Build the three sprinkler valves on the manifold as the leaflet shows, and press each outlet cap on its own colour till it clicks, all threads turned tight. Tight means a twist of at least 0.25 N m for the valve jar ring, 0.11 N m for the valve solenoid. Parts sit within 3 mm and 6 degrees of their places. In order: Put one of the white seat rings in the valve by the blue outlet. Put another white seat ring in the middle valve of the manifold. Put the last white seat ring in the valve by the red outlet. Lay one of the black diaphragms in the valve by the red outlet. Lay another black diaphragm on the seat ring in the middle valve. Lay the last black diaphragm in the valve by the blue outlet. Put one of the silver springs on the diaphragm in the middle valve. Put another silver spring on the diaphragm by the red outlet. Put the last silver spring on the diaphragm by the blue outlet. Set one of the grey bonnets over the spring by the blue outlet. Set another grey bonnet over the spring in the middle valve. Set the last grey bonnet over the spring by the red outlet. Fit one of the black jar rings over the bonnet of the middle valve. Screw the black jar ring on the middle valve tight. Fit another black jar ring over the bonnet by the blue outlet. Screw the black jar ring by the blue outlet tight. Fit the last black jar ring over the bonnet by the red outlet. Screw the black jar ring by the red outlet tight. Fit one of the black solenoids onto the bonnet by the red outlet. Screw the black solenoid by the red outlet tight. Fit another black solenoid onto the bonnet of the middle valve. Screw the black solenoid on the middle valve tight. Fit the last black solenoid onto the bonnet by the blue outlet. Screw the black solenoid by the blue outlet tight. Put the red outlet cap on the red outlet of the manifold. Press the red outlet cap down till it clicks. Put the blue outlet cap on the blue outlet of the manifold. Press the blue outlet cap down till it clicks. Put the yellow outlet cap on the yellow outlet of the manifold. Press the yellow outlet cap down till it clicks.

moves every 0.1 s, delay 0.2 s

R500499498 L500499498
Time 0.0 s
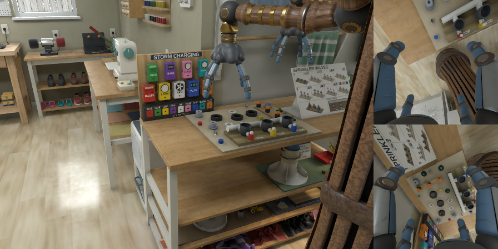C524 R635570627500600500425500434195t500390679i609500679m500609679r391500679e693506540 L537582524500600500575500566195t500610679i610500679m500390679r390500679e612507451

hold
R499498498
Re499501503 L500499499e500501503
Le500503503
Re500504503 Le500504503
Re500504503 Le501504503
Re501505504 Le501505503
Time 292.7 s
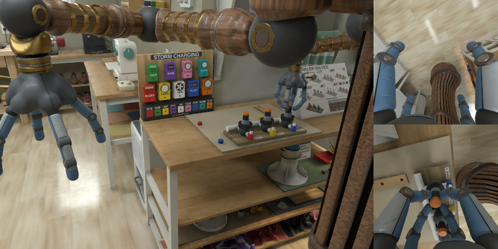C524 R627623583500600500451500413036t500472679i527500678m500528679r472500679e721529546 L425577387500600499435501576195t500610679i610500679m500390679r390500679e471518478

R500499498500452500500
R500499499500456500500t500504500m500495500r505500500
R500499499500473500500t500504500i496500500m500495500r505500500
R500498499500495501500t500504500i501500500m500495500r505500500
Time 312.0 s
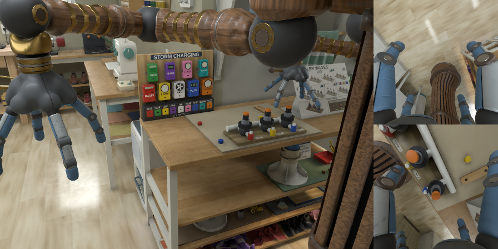C524 R626614583500600499578501562195t500391679i646500657m500608679r354500658e720552538 L425577387500600499435501576195t500610679i610500679m500390679r390500679e471518478

R477497502500488499500t500511500m500489500
R467500504501482500500t500510500m500489500
R461502505501479501500t500507500m500490500e471494532
R460503504500478500500t500505500m500490500
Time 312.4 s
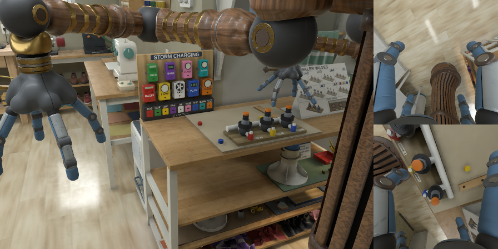C524 R618613585501600499569500572177t500402679i646500657m500598680r354500658e716551545 L425577387500600499435501576195t500610679i610500679m500390679r390500679e471518478

R461504504500477500500t500505499m500490499
R460505504500477501500t500506499m500490499
R460506504501478501500t500508500m500489500
R461506504501478501500t500508500m500488500
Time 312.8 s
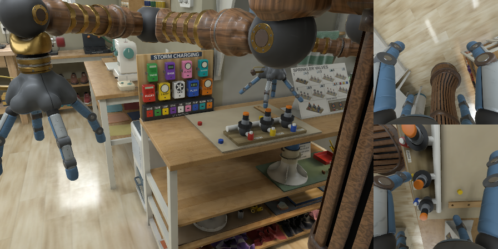C524 R600615587501600499540501592157t500409679i646500657m500586679r354500658e702549558 L425577387500600499435501576195t500610679i610500679m500390679r390500679e471518478

R461507505500478501500t500508500m500488500e463496523
R461507505500478500500t500508500m500488500e462495522
R461508504501478500500t500508500m500488500e461498519
R460508504501478501500t500508500m500488500e462497517
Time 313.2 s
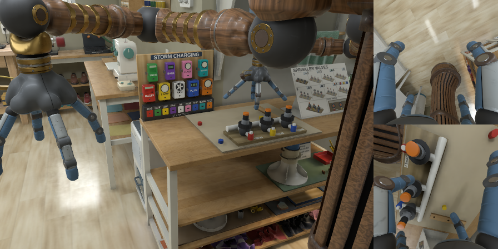C524 R582619590501600499506501600133t500419679i646500657m500572679r354500658e686548569 L425577387500600499435501576195t500610679i610500679m500390679r390500679e471518478

R461508505501477501500t500508500m500488500
R461508505500477501500t500510500m500488500
R462509504500478501500t500512500m500488500
R462509504501478501500t500512500m500488500
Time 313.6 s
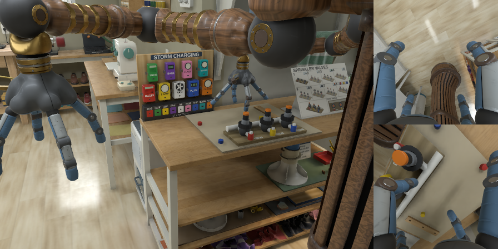C524 R564623592501600499471501596109t500430679i646500657m500558679r354500658e669546577 L425577387500600499435501576195t500610679i610500679m500390679r390500679e471518478

R462510505501478501500t500512500m500488500e459498508
R462511505501478501500t500512500m500488500e458497507
R462511505501478501500t500512500m500488500
R462512504501478501500t500512500m500488500
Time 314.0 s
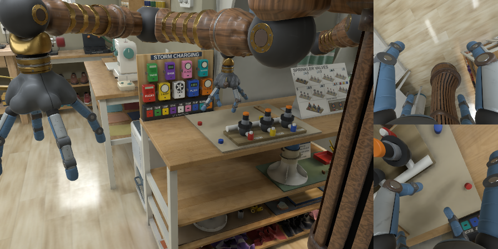C524 R547628595501600499440501580079t500445679i646500657m500544679r354500658e652546581 L425577387500600499435501576195t500610679i610500679m500390679r390500679e471518478

R462512504501478501500t500512500m500489500
R464514504500478500500t500512500m500494500
R466515505500478501500t500512500m500496500e459502497
R472514504501478501500t500501500m500497499
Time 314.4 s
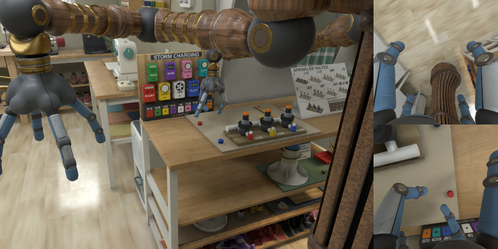C524 R530634597501600499416501554050t500460679i646500657m500530679r354500658e634546582 L425577387500600499435501576195t500610679i610500679m500390679r390500679e471518478

R480512502501478501500t500507496i498500502m500486493r502500502
R488510501501481501500t500503500i500501500m500499500r500499500
R494508501501485501500t500503501m500503501
R498505500501489501500t500501502r499500499
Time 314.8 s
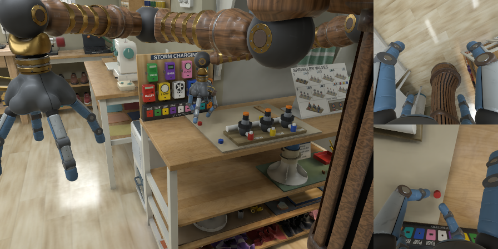C524 R518640598501600499403501523033t500469677i646500658m500522676r355500658e619547580 L425577387500600500435501576195t500610679i610500679m500390679r390500679e471518478

R499502499501493501500t500503499i500499500m500495498r500501500
R500500499t500511494i496500503m500482491r504500503
R501499499500500500500t500501500i501500499m500502501r499500499
Rr497500497
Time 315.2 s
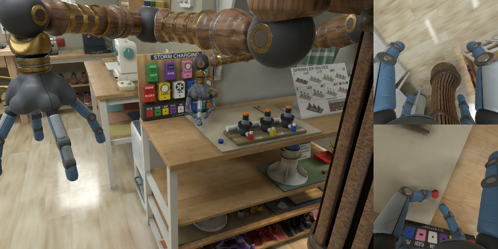C524 R516642599500600500400500508031t500473678i645500659m500524677r355500659e617548580 L425577387500600500435501576195t500610679i610500679m500390679r390500679e471518478

Ri505500496r495500496
Ri504500496r495500496
Ri502500498r497500497
Rr499500499
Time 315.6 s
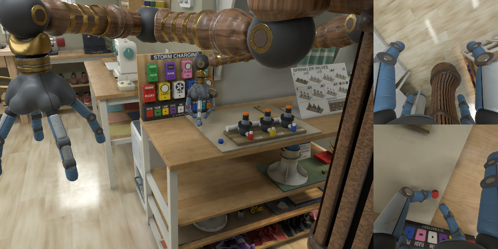C524 R516642599500600500400500508034t500473678i645500659m500527679r356500659e617548580 L425577387500600500435501576195t500610679i610500679m500390679r390500679e471518478

Rr499500499
hold
hold
R501500500
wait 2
R502500499
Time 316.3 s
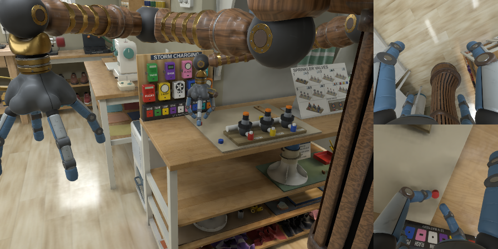C524 R516642599500600500400500508035t500473679i646500657m500528679r356500659e617548580 L425577387500600500435501576195t500610679i610500679m500390679r390500679e471518478

R502505500e495501499
R502511500e494504498
R501516500e493508496
R501518499t500502500m500497500r498500498
R501513499t500504500m500495500
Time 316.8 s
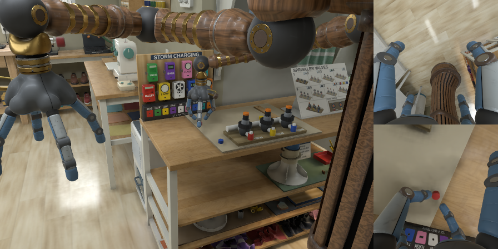C524 R517645599500600500400500508035t500473679i646500657m500528679r356500659e617549579 L425577387500600500435501576195t500610679i610500679m500390679r390500679e471518478

R501506500t500504500m500495500
R501502500t500504500m500495500
Rt500504500m500495500
Rt500504501m500494500
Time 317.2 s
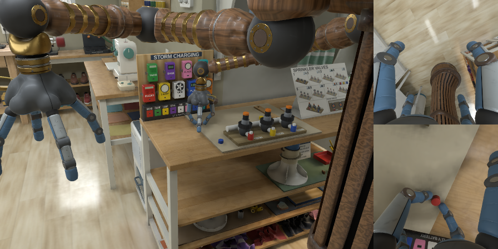C524 R517651599500600500400500508030t500475679i646500657m500525679r356500660e616552578 L425577387500600500435501576195t500610679i610500679m500390679r390500679e471518478

Rt500504500m500494499
Rt500501500m500497499
Rt500503498i498500502m500493496r499500499
Rt500506496i493500506m500488493r502500502
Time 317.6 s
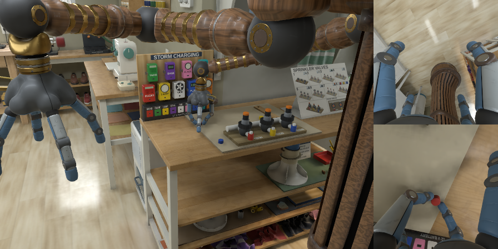C524 R516651599500600500400500508022t500480680i646500657m500521680r356500660e616552578 L425577386500600500435501576195t500610679i610500679m500390679r390500679e471518478

R502497500t500508495m500486492r507500505
R502492499i492500506m500487494r509500507
R504485498500499500500t500508496i492500506r508500506
R507479495500497500500i492500506m500488494r504500503
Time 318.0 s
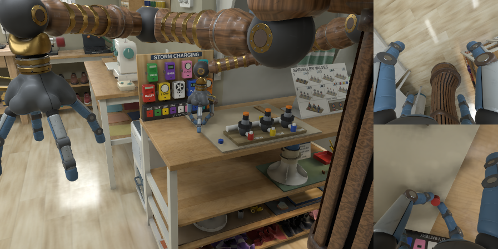C524 R517651599500600500400500508020t500480679i641500662m500520679r360500663e616552578 L425577387501600500435501576195t500610679i610500679m500390679r390500679e471518478

R514474491500496500500i492500505r501500501
R522472486500495500500i492500505e523486507
R530470480499495500500i492500505e529483508
R536469476499495499500i492500505r501500500e535485506
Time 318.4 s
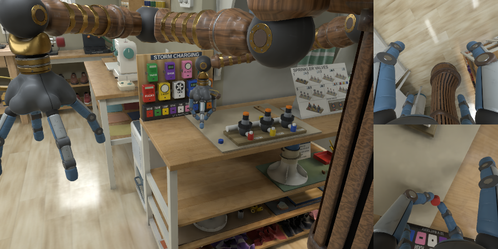C524 R520642597500600501400500504020t500480679i632500669m500519679r370500671e621548580 L425577387501600500435501576195t500610679i610500679m500390679r390500679e471518478

R539471474499494499500i492500504e537486504
R540472472499494499500i495500502m501489494r502500501e537486502
R540474471499495499500i497500501r505500503e536488500
R540476471499495499500i496500502r506500504e536487499
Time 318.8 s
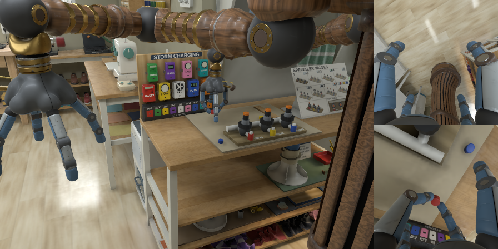C524 R535629588500600501400500496020t500480679i622500675m499519679r372500671e638541583 L425577387501600500435501576195t500610679i610500679m500390679r390500679e471518478

R541479470499495499500e536488497
R542480469499495499500e536489495
R542483467499495499500r499500499e535492493
R542487466499495499500e534492492
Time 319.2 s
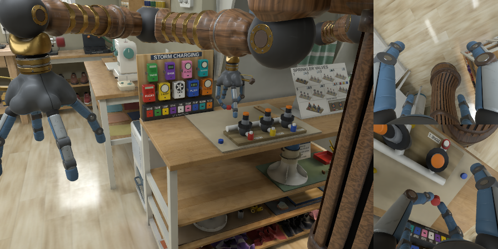C524 R553619575500600502401500488020t500480679i617500677m500519679r377500674e656535583 L425577387501600500435501576195t500610679i610500679m500390679r390500679e471518478

R541493464498494499500
R537502463498494499500t500509496r502500501
R525519466499495499500
R512534471499495499500
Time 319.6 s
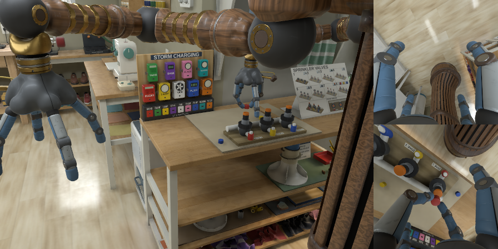C524 R569613562499600502402500481020t500480679i616500677m500519679r376500674e673531579 L425577387500600500435501576195t500610679i610500679m500390679r390500679e471518478

R499536481499495499500
R491530492500495500500e483516502
R490522497500495500500
R492514499500496500500
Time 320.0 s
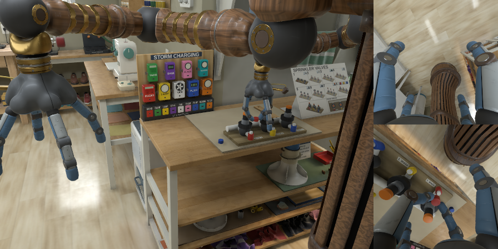C524 R578623549500600500404500473020t500481679i616500677m500520679r378500675e677539576 L425577387500600500435501576195t500610679i610500679m500390679r390500679e471518478

R496507499
R499503499500499500500
R500501499
hold
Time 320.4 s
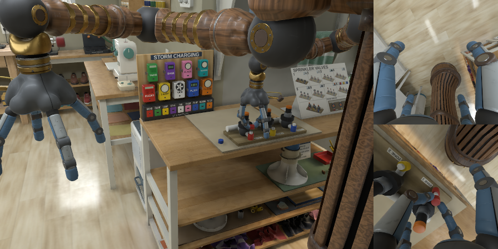C524 R574633548500600500406501467020t500481679i616500677m500520679r378500675e672542577 L425577387500600499435501576195t500610679i610500679m500390679r390500679e471518478

hold
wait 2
R500505499
R499511500
R499511499
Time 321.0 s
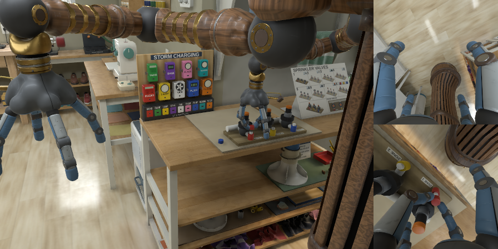C524 R574633548501600500406501466020t500481679i616500677m500520679r378500675e672543577 L425577387500600500435501576195t500610679i610500679m500390679r390500679e471518478

R500509499
R501506499t500508495m499489495r501500500
R500504499
Rr502500501
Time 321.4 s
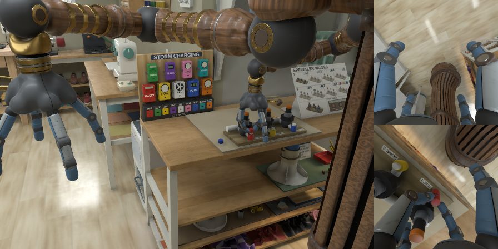C524 R574638548501600500406501466019t500481679i616500677m500520679r378500675e671545576 L425577387500600500435501576195t500610679i610500679m500390679r390500679e471518478

R500500499r503500501
hold
hold
Rt500507497m499492496r502500501
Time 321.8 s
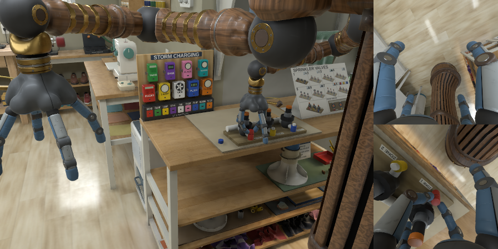C524 R574639548501600500406501466020t500480678i616500677m500520679r381500676e671546576 L425577387500600500435501576195t500610679i610500679m500390679r390500679e471518478

Rt500502499m500497499r499500500
Rt500499500m500501500
Rt500499500m500502500
Rt500499500m500502500
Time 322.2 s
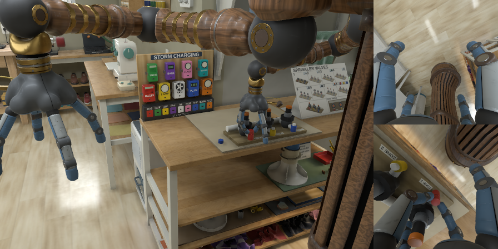C524 R574639548501600500406501466020t500480679i616500677m500520679r383500677e671546576 L425577387500600500435501576195t500610679i610500679m500390679r390500679e471518478

Rt500498499m500503500
Rt500496499i506500497m500505500r495500497
Rt500495500i517500491r485500491
Rt500498501i517500490r483500490
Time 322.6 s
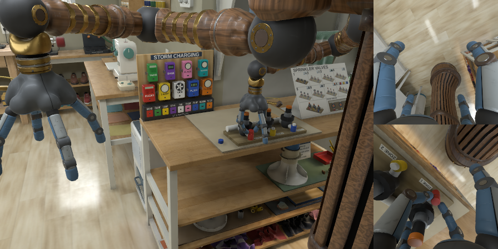C524 R573639548500600500406500466025t500477679i616500677m500522679r382500676e671546576 L425577387500600500435501576195t500610679i610500679m500390679r390500679e471518478

Ri516500489r484500489
R500499499i514500490r486500490
R500494499i512500491r490500492
R501488499t500503500i509500493m500497500r493500494
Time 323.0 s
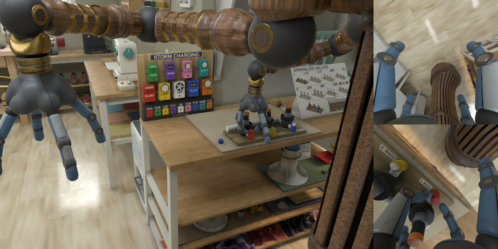C524 R573639548500600500406500466033t500474679i633500668m500526679r365500666e671546576 L425577387500600500435501576195t500610679i610500679m500390679r390500679e471518478

R501488499t500506500m500494500
R500490499
Rt500506500m500494500
Rt500506500m500494500
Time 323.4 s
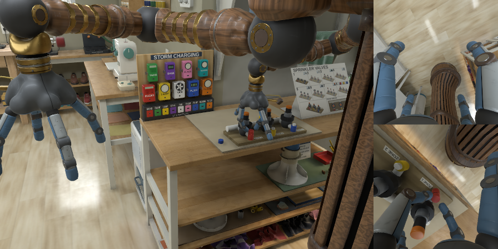C524 R574635548500600500406501466027t500477679i645500659m500524679r355500658e671544577 L425577387500600500435501576195t500610679i610500679m500390679r390500679e471518478

R500503499t500506500m500494500
R500506499t500506499m500493499
R501508499t500506499m500493499
R501508499t500505500m500494500
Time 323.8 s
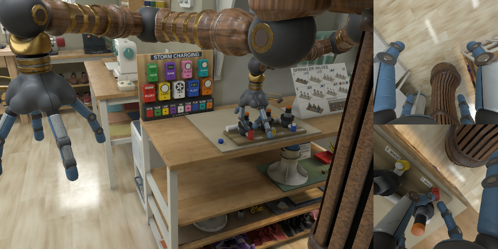C524 R573634548500600500406500466015t500484679i646500658m500518680r354500658e671544577 L425577387500600500435501576195t500610679i610500679m500390679r390500679e471518478

R500511499t500505500m500499499
R500515499t500506499
R499517499t500507496i499500500m500487493r501500501
R498519498t500517489i496500503m500469482r506500505
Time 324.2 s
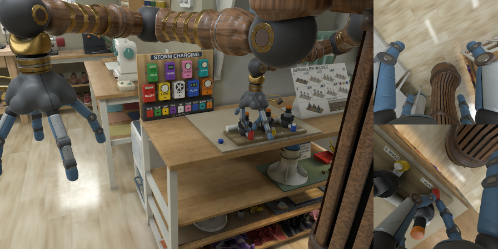C524 R574636548501600500406501466007t500488680i646500658m500514681r354500658e671545576 L425577386500600500435501576195t500610679i610500679m500390679r390500679e471518478

R498519498t500526480i493500506m500455468r508500506
Rt500530478i492500506m500453463r508500506
R500515499499500501500i492500506r508500506
R500511499i492500506r508500505
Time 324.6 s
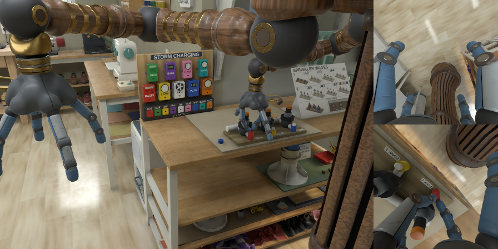C524 R574636548501600501406501466005t500489679i642500660m500514680r359500661e671545577 L425577386500600500435501576195t500610679i610500679m500390679r390500679e471518478

R500507499i492500505r508500505
R500503499i492500505r508500505e500500500
R500503499i492500505r507500504e499500500
Ri492500505r507500504e499500500
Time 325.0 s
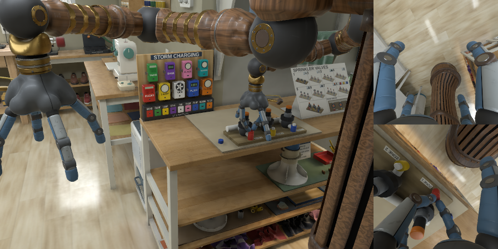C524 R574636548501600500406501466005t500488679i632500668m500513680r369500668e671545577 L425577387500600500435501576195t500610679i610500679m500390679r390500679e471518478

Ri491500505r507500504
hold
Rm500456464r504500502
R500502499t500523484i505500497m500466474r495500498
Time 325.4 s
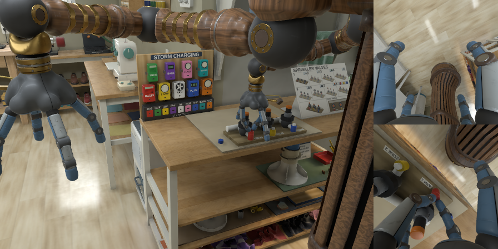C524 R574636548501600500406501466005t500488679i622500674m500513680r377500673e671544577 L425577387500600500435501576195t500610679i610500679m500390679r390500679e471518478

R500500499t500506494i517500490m500488490r486500492
R500499499t500494499i521500487m500505498r479500487
R500497499t500492500i519500487m500508499r481500487
R500492499t500491501i512500490m500509501r487500490
